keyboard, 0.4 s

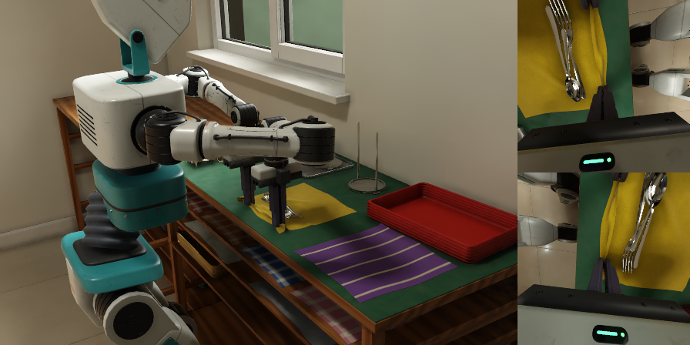R 17 689 1443, -1 100 -1, 87 1 49, 6. L -64 689 1595, -1 100 0, -88 -1 -48, 2. Base. Camera 702, -2 35 94, 100 5 0

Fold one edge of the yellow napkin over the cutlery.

R> d2 r2 w1 x1 L> d1 r3 j1 x1
